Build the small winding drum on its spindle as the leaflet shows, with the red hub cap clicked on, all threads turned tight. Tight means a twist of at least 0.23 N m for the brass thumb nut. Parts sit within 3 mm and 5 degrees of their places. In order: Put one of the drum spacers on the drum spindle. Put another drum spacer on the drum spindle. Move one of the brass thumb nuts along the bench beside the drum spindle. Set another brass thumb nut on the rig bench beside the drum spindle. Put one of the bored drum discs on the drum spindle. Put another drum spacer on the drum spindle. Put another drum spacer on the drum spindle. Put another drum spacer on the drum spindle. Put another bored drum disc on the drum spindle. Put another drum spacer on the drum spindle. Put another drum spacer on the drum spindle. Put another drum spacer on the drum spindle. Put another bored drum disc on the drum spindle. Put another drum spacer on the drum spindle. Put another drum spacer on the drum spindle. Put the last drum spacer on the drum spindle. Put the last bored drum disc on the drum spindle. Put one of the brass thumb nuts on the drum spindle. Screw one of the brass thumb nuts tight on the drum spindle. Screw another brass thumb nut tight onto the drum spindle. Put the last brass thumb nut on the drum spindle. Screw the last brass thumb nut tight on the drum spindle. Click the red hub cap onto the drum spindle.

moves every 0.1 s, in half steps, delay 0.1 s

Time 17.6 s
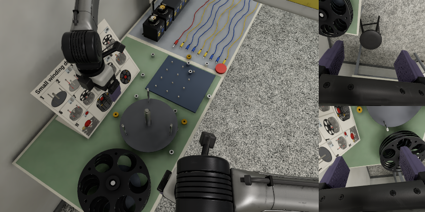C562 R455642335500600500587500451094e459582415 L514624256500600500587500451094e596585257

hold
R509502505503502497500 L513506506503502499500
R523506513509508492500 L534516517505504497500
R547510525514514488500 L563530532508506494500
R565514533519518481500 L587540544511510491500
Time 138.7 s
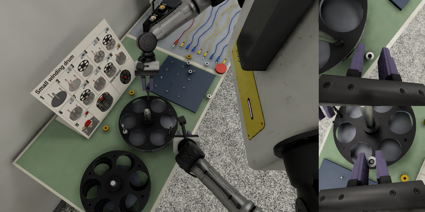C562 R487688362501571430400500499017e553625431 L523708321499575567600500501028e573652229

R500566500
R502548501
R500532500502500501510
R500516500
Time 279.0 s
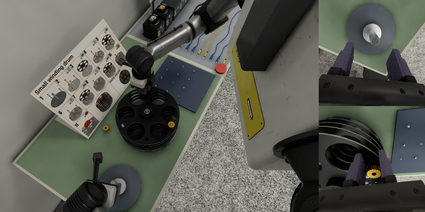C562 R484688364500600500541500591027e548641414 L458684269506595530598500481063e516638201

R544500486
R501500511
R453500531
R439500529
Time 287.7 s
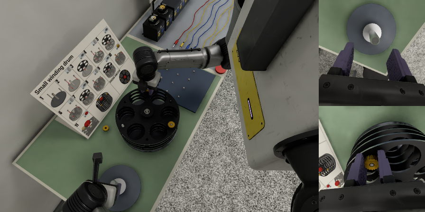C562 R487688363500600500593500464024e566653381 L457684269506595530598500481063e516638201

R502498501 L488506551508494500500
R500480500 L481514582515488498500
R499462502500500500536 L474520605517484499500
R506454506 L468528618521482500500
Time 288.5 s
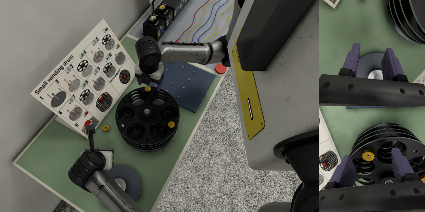C562 R492679365500600501593500464072e569652385 L449693302500587549600500499043e512646227

R607516559503492499500 L471550614520480502500e489502603
R607514561503492499500e619434541 L471546608520480502500
R607514561503492499500e614424538 L472544598520482504500
R602514557504494499500e605420533 L479534575514488502500
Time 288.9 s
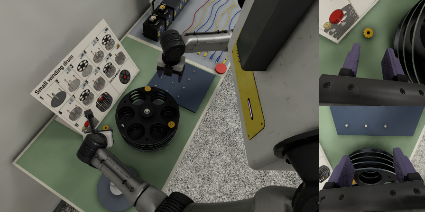C562 R510681375501600502595500469073e592641394 L444702322494580559599501510043e509646248

R593514552504494499500e590420528 L486524550510492501500
R572510539503496499500e567434519 L490512524504494501500
R549506526501496498500e543454511
R524504512500498500500e522476505 L499500497
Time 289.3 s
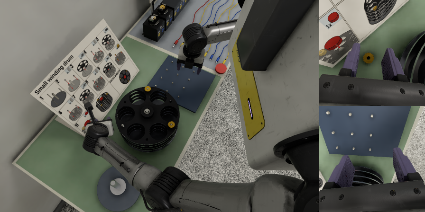C562 R532684388501600505596500473073e611626399 L440708337488574566598500518043e506643260

R509502505
hold
hold
hold
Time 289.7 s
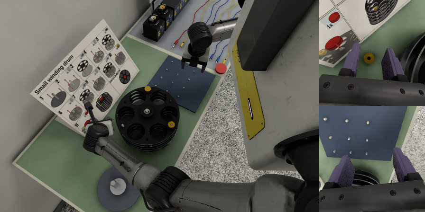C562 R535685389501600505597500474073e614622400 L440708337487574566598500519043e506643260

Re488488538
R498500499e474472578
Re462460595
Re455458591
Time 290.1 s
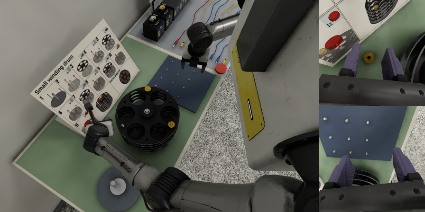C562 R535685389501600505597500474073e611620408 L440708336487575565598500519043e506644260

Re448458586
Re443460583
R500500500e436460577
Re432460571
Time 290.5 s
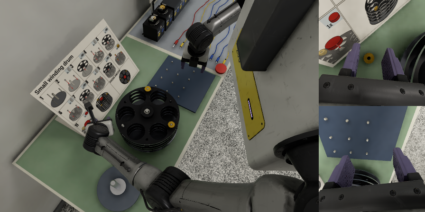C562 R535685389501600505597500474073e601612425 L440708337487574566598500519043e506643260

Re430460564
Re428464557
Re428466549
Re428468543
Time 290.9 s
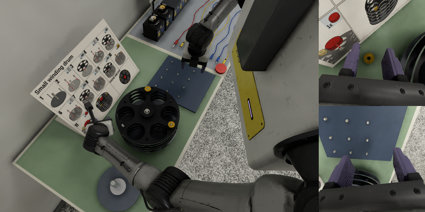C562 R535685389501600505597500474073e587604438 L440708337487574566598500519043e506644260

Re432470535
Re437474528
Re445478523
hold
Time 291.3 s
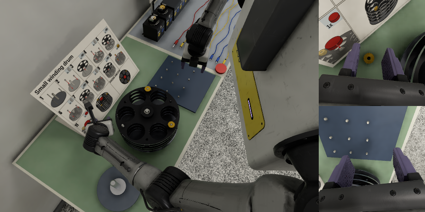C562 R535685389501600505597500474073e574598446 L440708337487574566598500519043e506643260

hold
hold
hold
hold
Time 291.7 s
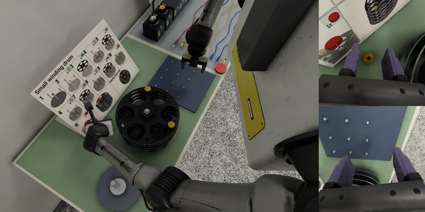C562 R535685389501600505597500474073e570597447 L440708336487574566598500519043e506643260

L497522501
L497546501
L499554502
L499544502
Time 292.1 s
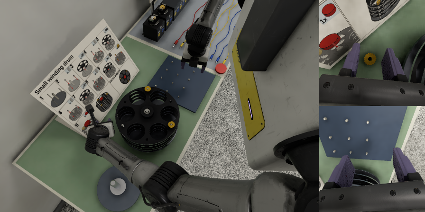C562 R535685389501600505597500474073e570597447 L439714337487574566598500519043e505642263

L501526498
L499510497
L500502500500500500500
L500500500500500500460
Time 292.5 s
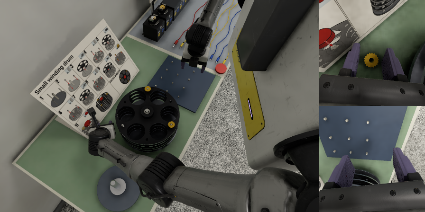C562 R535685389501600505597500474073e570597447 L439719337487574566598500519043e502639268

L500500500500500500460
L501500498500500500460
L500500500500500500460
hold
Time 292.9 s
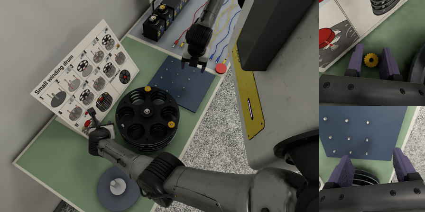C562 R535685389501600505597500474073e570597447 L439719337487574566598500519027e502639268

hold
hold
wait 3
R519508512 L500478500
R542516526503500499500 L501452496
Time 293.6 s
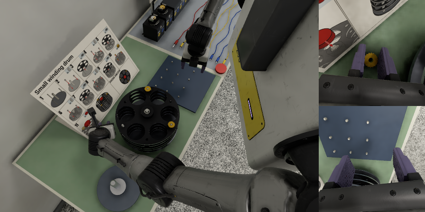C562 R535685389501600505597500474073e570597447 L439718337487574566598500519025e502639268

R569528542505500497500 L503426484500504500500
R583534551507500498500 L504408468500506500500
R593540558 L506398454502510501500e517520413
R598540562504498499500 L519398447503512499500e513514412
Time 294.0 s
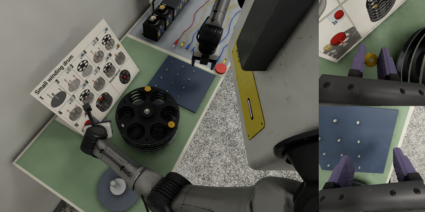C562 R547690397502600508597500474073e571590449 L440705334488575566599501517025e507645257

R598544562507498498500e510482503 L546410452501514498500
R595546559507500498500e511496499 L573422462500514500500
R579554548504500499500e519514491 L592444474500514500500
R565558539503500499500e534522485 L593458483503512499500
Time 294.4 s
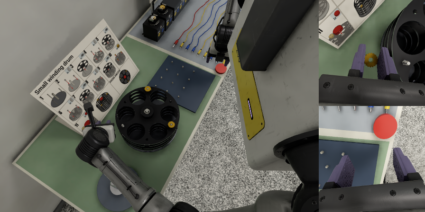C562 R569700410503599512597500475073e574586450 L450685323494575566600501508025e513648240

R542554526 L576474490501510498500
R524540516 L552486493
R508522507 L525494499500504500500
L508496500
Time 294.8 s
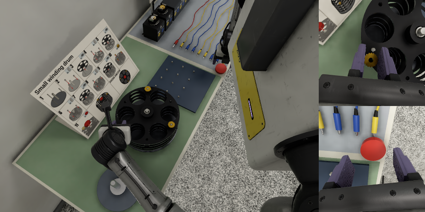C562 R577710415503599512597500475073e580591447 L464680321498574567600500502025e521651232

hold
R498500499
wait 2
L499502510
L500502521
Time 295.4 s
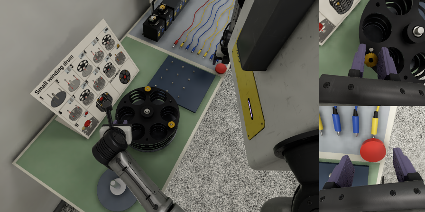C562 R577710415503599513597500475073e580592446 L465680321499574567600501501025e522651231

L501500525
L501500523
L500500513
hold
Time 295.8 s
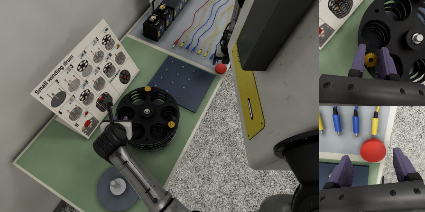C562 R577710415503599513597500475073e580592446 L465680325499574567600500501025e521651235

L500504500
L500508500
L500510500
L500510500
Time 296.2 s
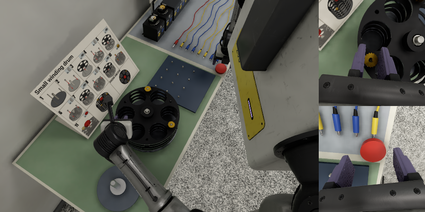C562 R577710415503599513597500475073e580592446 L465681326499574567600501501025e521651236

L500512500
L500512500
hold
hold
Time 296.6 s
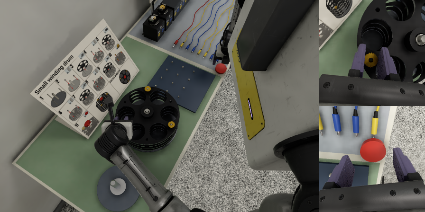C562 R577710415503599513597500475073e580592446 L465683326499574567600500501025e522651236

hold
hold
R500500500
L499500497
hold
hold
L499500497500500500510
L499500497500500500506
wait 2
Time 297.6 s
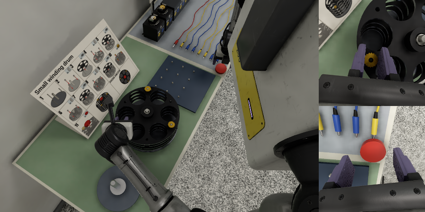C562 R577710415503599513597500475073e580592446 L465683326499574567600500501027e522651236

L500504500485500500500
L500512500461500498500
L500516500440500498500
L497514495431500499500e443480549
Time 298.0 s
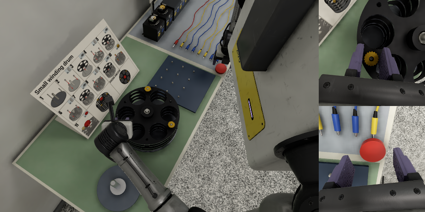C562 R577710415503599513597500475073e580592446 L465685325499582558600500501031e519651238

L499512489429500499500e441476555
L498510485429500499500e446472561
L501508498446500500496e461476559
L500502521471500499500
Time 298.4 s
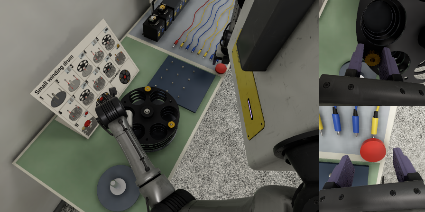C562 R577710415503599513597500475073e580592446 L464688324500599513600500501031e508646249

L500502527
L492500519
L492500487
L489500448
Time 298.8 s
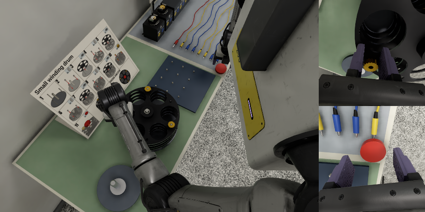C562 R577710415504599513597500475073e580592446 L464688327501600499600499501028e505643257

L496500434
L506500454
L510500503
L508500555e493492542
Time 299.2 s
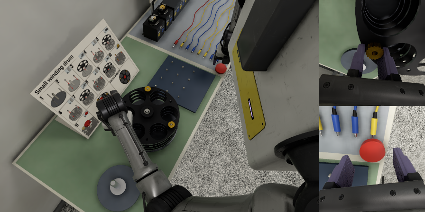C562 R577710415504599513597500475073e580592446 L465688319500600500600500502027e507645249

L498500566e485486554
L491500543e484488537
L486500491
L489500442
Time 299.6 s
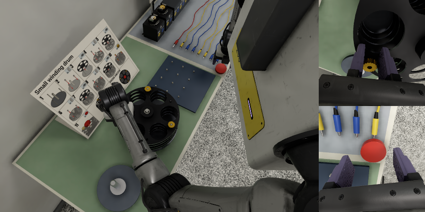C562 R577710415504599513597500475073e580592446 L465688328500600500600500501027e505644257

L497500430
L506498454
L511498505
L508500555
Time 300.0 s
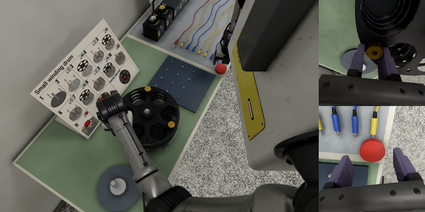C562 R577710415504599513597500475073e580592446 L465688319501600500600499501027e507645249

L500500567e487486557
L490500545
L487500494
L491500443
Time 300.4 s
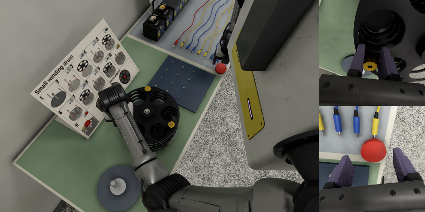C562 R577710415503599513597500475073e580592446 L465688327500600500600500501027e505643257

L497500430
L506500454
L509500505
L508500555e493492542
